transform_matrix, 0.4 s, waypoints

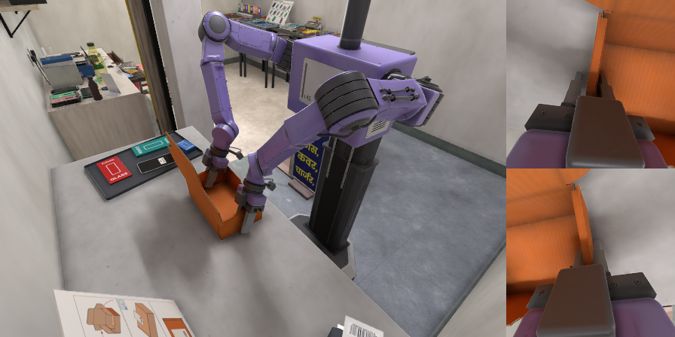R 486 -159 826, 44 1 -90, 3 -100 0, 13. L 478 83 823, 43 18 -89, 2 -98 -19, 32. Base. Camera 724 529 1465, -42 -66 -63, -84 54 0
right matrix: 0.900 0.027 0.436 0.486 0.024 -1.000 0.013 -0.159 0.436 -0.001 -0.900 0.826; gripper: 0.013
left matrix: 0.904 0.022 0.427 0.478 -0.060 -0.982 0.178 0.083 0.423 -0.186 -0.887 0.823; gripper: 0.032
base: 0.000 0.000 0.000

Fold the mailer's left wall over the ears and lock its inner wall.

right matrix: 0.899 0.035 0.437 0.487 0.028 -0.999 0.021 -0.159 0.437 -0.006 -0.899 0.826; gripper: 0.006
left matrix: 0.895 0.042 0.443 0.480 -0.031 -0.987 0.156 0.084 0.444 -0.153 -0.883 0.813; gripper: 0.028
